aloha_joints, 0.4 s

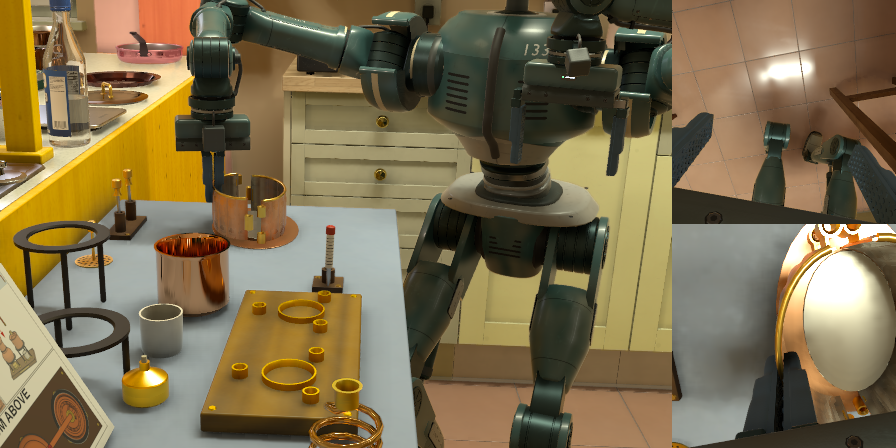R joints 120 60 -123 99 -77 82 -3, 460 -343 58, 0 0 -100, -60 80 0, 3. L joints 118 41 -98 98 -68 97 -124, 450 182 178, 0 0 -100, 0 -100 0, 110. Torso joints 254. Base. Camera 1533 378 427, -86 -41 -31, -44 90 2
[2.052, 0.720, -1.714, 1.702, -1.191, 1.699, -2.160, 1.00, 2.094, 1.055, -2.141, 1.727, -1.341, 1.430, -0.061, 0.02, 0.254, 0.000, 0.000, 0.000]

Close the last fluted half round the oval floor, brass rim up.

[2.052, 0.720, -1.714, 1.702, -1.191, 1.700, -2.160, 1.00, 2.093, 1.061, -2.140, 1.781, -1.350, 1.419, -0.013, 0.00, 0.254, 0.000, 0.000, 0.000]
